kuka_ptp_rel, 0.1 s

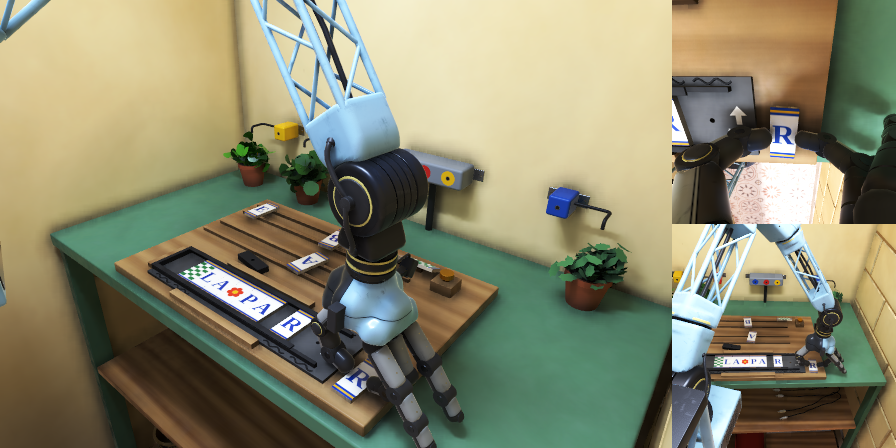R joints 4 47 -37 117 52 37 -1, 535 -305 848, -1 5 -100, 24 -97 -5, 27, tips 0 -27 158, 30 125 157, 0 23 160, -30 124 157. Torso joints 541. Camera 231 -704 1330, 49 75 -45, 84 -55 1

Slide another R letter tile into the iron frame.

GRIP(12.0)
SET_thumb({thumb_x 0.0, thumb_y -0.9, thumb_z -0.2})
SET_index({index_x 0.0, index_y -2.4, index_z 1.4})
SET_ring({ring_x 0.0, ring_y -1.6, ring_z 1.6})
